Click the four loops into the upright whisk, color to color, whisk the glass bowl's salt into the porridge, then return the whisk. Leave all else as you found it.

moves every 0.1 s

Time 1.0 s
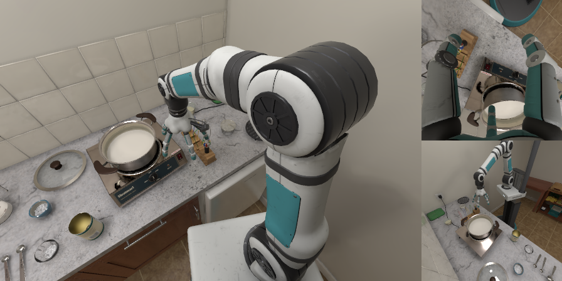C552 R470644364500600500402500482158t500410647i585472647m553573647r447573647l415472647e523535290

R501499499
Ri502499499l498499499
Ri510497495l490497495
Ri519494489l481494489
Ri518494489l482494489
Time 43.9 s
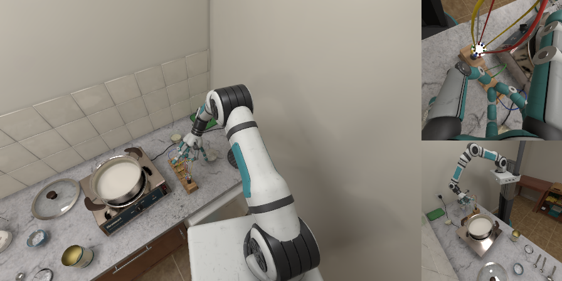C552 R465709382462578450434515574015t500484633i613464629m509512633r491513632l387464629e511586346

R500500498
R496504494499500501500
R494507491
R495508492
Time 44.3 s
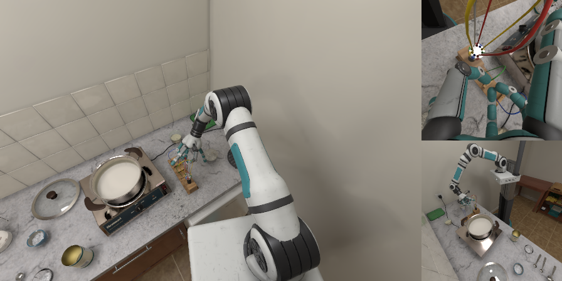C552 R463710381462578450434515574015t500484633i613463629m509512633r491513632l387464629e510587346

R498507494
R500503496
hold
hold
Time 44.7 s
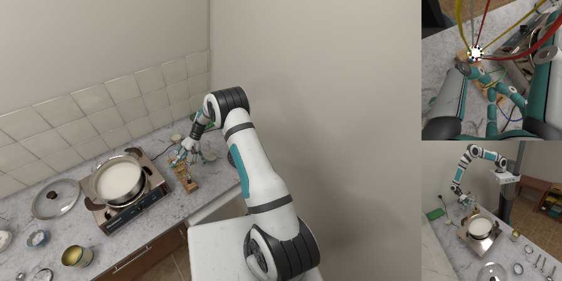C552 R462712379462577450434515573015t500484633i613463629m509512633r491513632l387464629e509588346

Rt500501500m499499500r500499500
Rt500505500m497496500r502496500
Rr503496500
Rt500505500m497496500r503496500
Rt500505500m497495499r503496500
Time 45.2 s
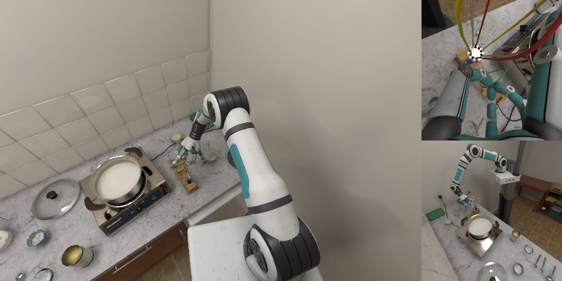C552 R462712379462578450434515573006t500489633i613463629m507509633r493509633l387464629e509588346

Rt500505500m496495501r503496500
Rt500505500m495495501r504495500
Rt500501499m498499498r503498499
R501500499t500501498i499501501m498499496r502499497l501500502
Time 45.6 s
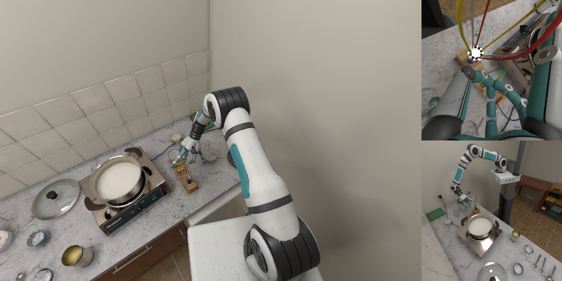C552 R462712379462578450434515574001t500492634i613463629m506506636r493507635l387464629e509588346

Ri498501502
Ri498501502l503501503
Ri498501502l504501504
R501494499
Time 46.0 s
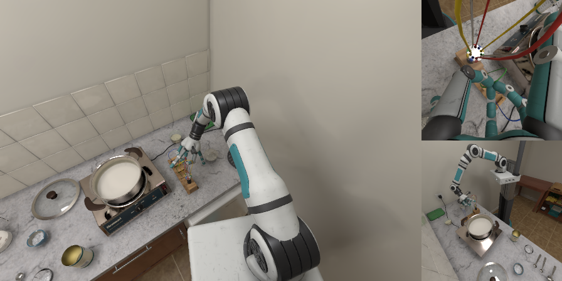C552 R462713379462578450434515573002t500492633i611464631m506507634r493507633l390464631e509588346

R502487499i499500501
R503478501500501500500l500500499
R506472504500502500500l499500499
R509463509500504500500
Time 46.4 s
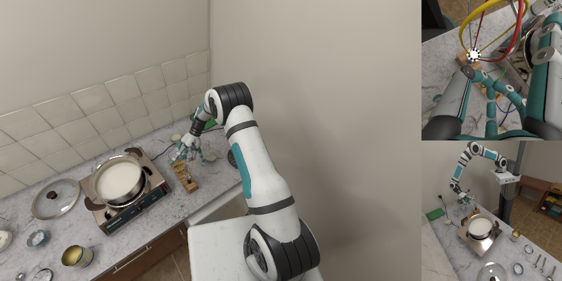C552 R463704380461578451435515575002t500492633i610464632m506507634r493507633l393465634e511582344

R511456511500506500500
R510450509500508500500
R509447505499510500500
R507446501500511500500
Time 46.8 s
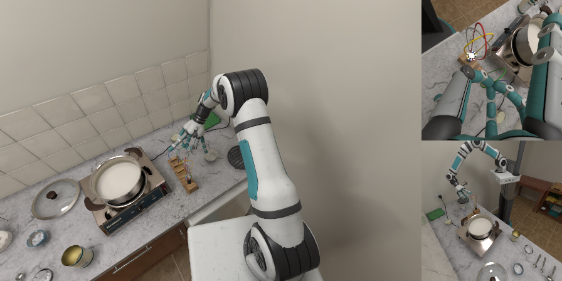C552 R466684384455578455445515582002t500492633i610464632m506507634r493507633l393465634e517569338

R506446499500511500500
R506446498500511500500
R506447498499512500500
R506450493499514500500
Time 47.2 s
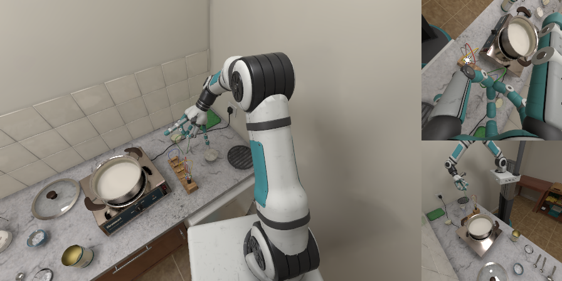C552 R468660385448578464460515591002t500492633i610464632m506507634r493507633l393465634e522554326

R507455487500516500500
R506464480500518501500
R506474474500518501500
R505482471500518500500
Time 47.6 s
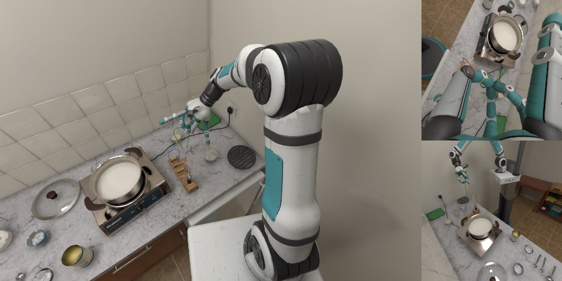C552 R470646379441578477482515597002t500492633i610464632m506507634r493507633l393465634e528540308

R504487470500518500500
R504492471500517500500
R504494473499515500500
R503496483499509500500
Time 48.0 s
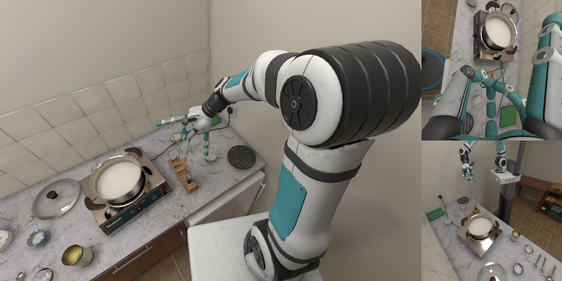C552 R471641366437578495511515598002t500492633i610464632m506507634r493507633l393465634e532533289

R502498494500503500500
R502500500
hold
hold
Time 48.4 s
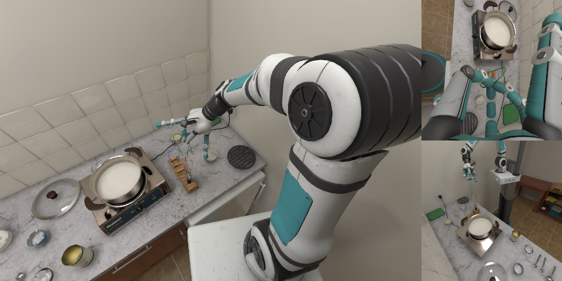C552 R471641364437578497514515598002t500492633i610464632m506507634r493507633l393465634e533533287

hold
hold
hold
hold
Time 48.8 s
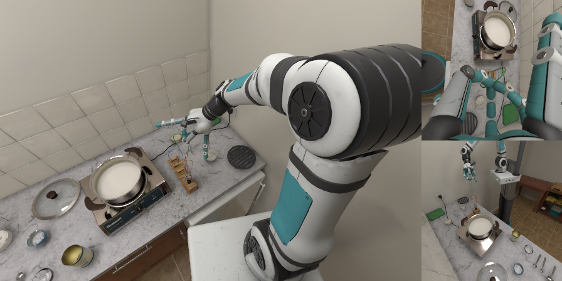C552 R471641365437578497514515598002t500492633i610464632m506507634r493507633l393465634e533533287

R501500498500501500500
R501501497
R501502496501501501500
R501502496501501501500
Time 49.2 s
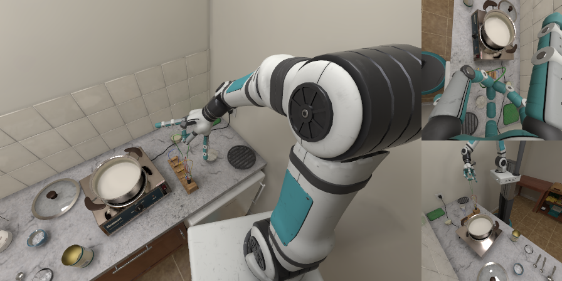C552 R471642364437577498515515598002t500492633i610464632m506507634r493507633l393465634e533533286

R502502496500502501500
R502502496
hold
hold
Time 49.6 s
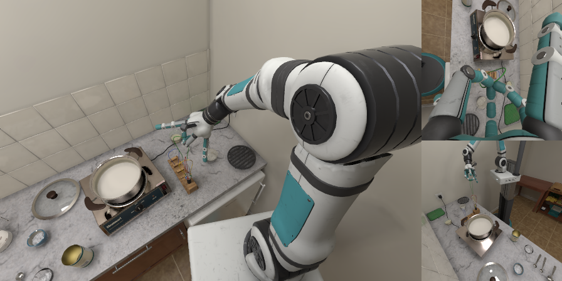C552 R471643363436577499516515597002t500492633i610464632m506507634r493507633l393465634e533533286

R501499499
hold
hold
R502504499
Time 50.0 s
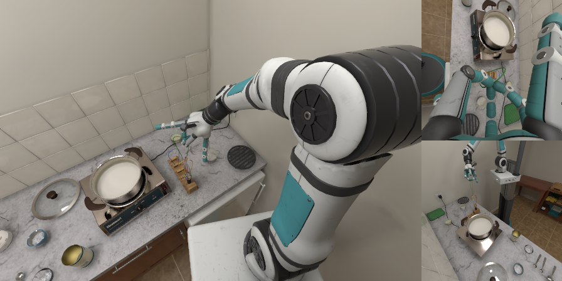C552 R471643363436577499516515597002t500492633i610464632m506507634r493507633l393465634e533533286

R502510499
R502512499500501501500
R502513499
R502518499
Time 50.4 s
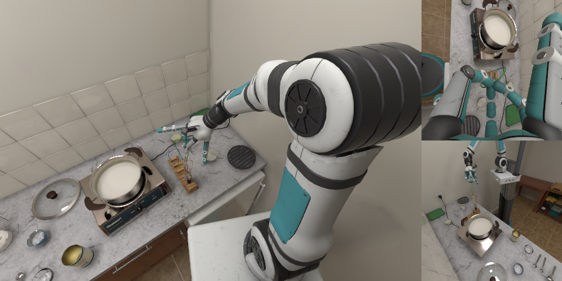C552 R471648363436577499517515597002t500492633i610464632m506507634r493507633l393465634e532533289

R501524499
R501529500
R502532499
R502534499
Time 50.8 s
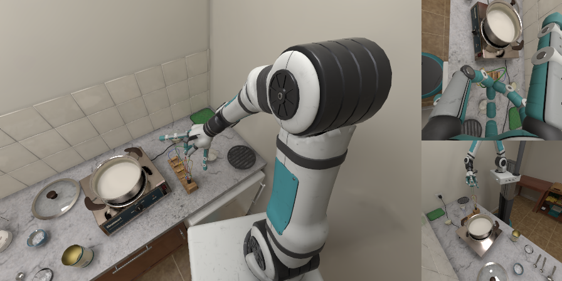C552 R471660363436577499517515597002t500492633i610464632m506507634r493507633l393465634e529536298

R502533499
R502530499
R502526499
R501521499
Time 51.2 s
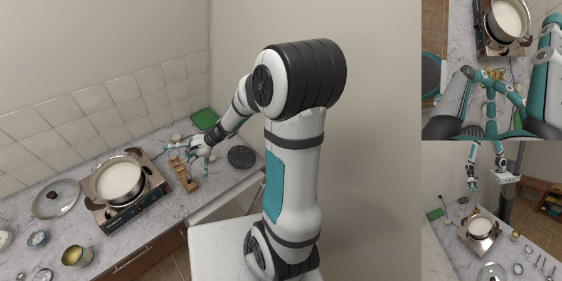C552 R471674363436577499517515597002t500492633i610464632m506507634r493507633l393465634e527541309

R501516499
R501508499
hold
R502499498
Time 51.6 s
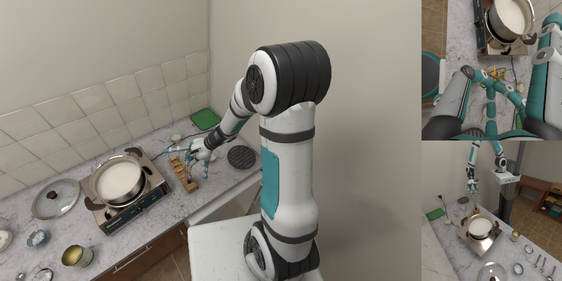C552 R471679363436577499517515597002t500492633i610464632m506507634r493507633l393465634e525543313

hold
hold
hold
R501501500
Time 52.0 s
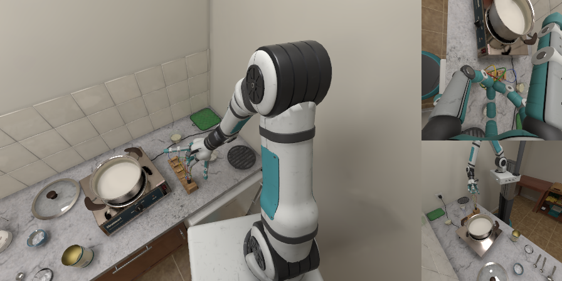C552 R471679363436577499517515597002t500492633i610464632m506507634r493507633l393465634e525543313

R501504500
R502505499501499500500
R502504499
R502503500499500501500
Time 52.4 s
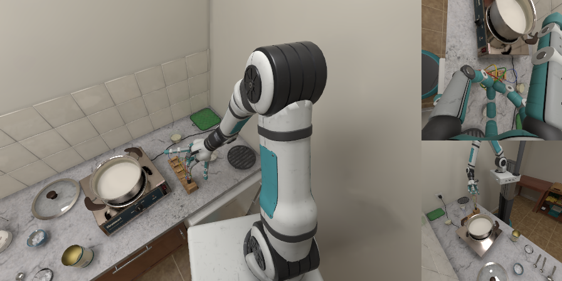C552 R471681363436577499516515598002t500492633i610464632m506507634r493507633l393465634e525544314

R502504501498500501500
R502505501
R501504500
hold
